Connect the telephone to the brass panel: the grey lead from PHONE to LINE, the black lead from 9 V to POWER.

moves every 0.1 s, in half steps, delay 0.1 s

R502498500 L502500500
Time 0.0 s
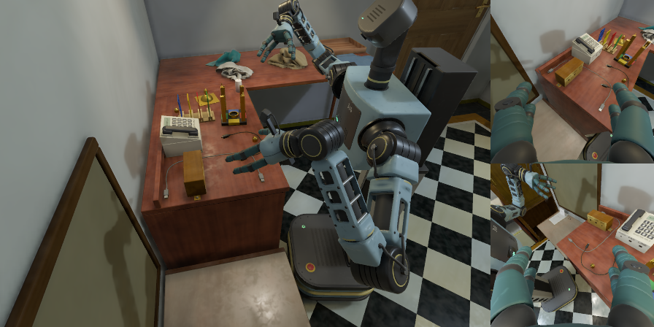C542 R530591513472555421414522546112t519434631i519566631m481566631r481434631e594618565 L503607386438556555564494577112t519566631i519434631m481434631r481566631e571635321

B500501503
B500503512
R502500498 B501506524
B502509537
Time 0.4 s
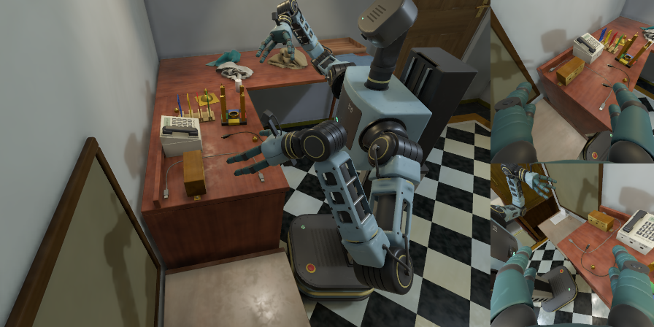C542 R528591511474555420413523544112t519434631i519566631m481566631r481434631e592618565 L505607383437556554562494578112t519566631i519434631m481434631r481566631e573635319

B502512548
B502515557
R504498496 L504498496 B502517565
B502518572
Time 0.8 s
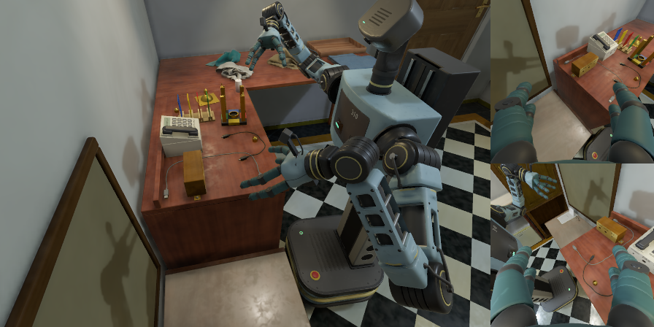C542 R518591492486555418407523530112t519434631i519566631m481566631r481434631e575618556 L513607362430556544550494587112t519566631i519434631m481434631r481566631e588635311

B502519577
B502520579
B502521580
B502521579
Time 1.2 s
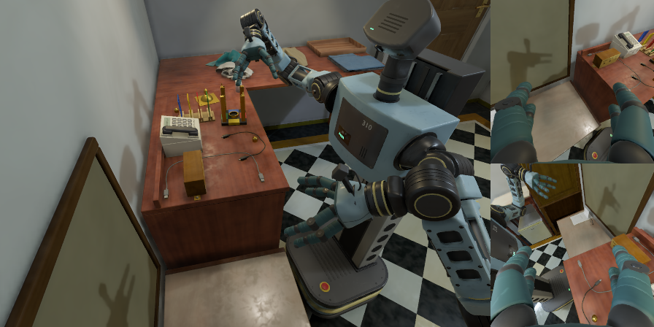C542 R507591461505555417403523509112t519434631i519566631m481566631r481434631e549619537 L532607334422556527529494596112t519566631i519434631m481434631r481566631e616635301

B502519576
B502518570
B502516563
B501514554
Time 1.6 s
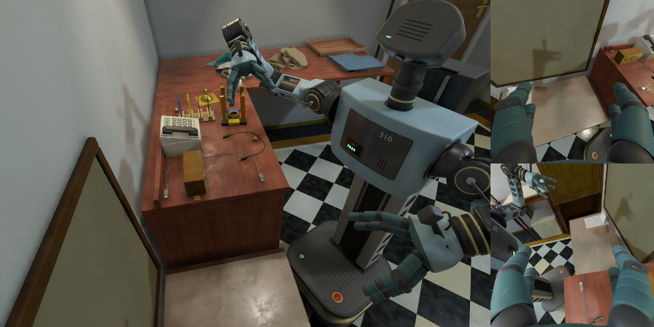C542 R504591430523555420403523488112t519434631i519566631m481566631r481434631e528619512 L556607311418556510508494600112t519566631i519434631m481434631r481566631e646635297

B501511544
B501508533
B501505521
hold
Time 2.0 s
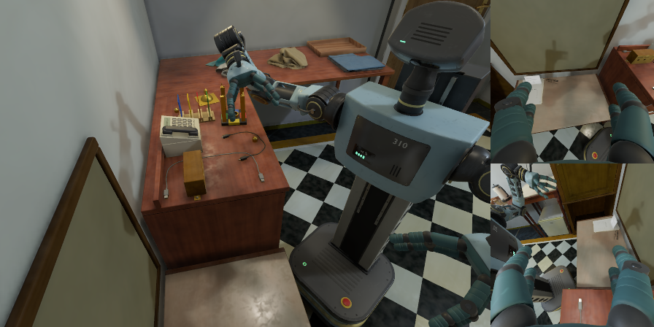C542 R506590413533555423406522476112t519434631i519566631m481566631r481434631e518618496 L571607301417556500496494600112t519566631i519434631m481434631r481566631e664635298

hold
hold
hold
hold
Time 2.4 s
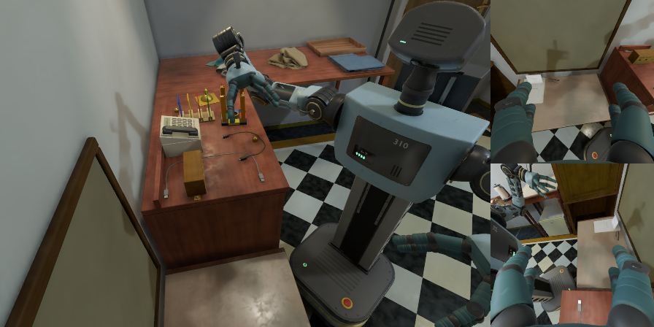C542 R506591412533555423406523475112t519434631i519566631m481566631r481434631e517618494 L572607300417556499495494600112t519566631i519434631m481434631r481566631e666635298

hold
R494496492494502502500t500512500i500488500m500488500r500512500
R483490481486506506500
R461480463472514511500t500511500i500489500m500489500r500511500
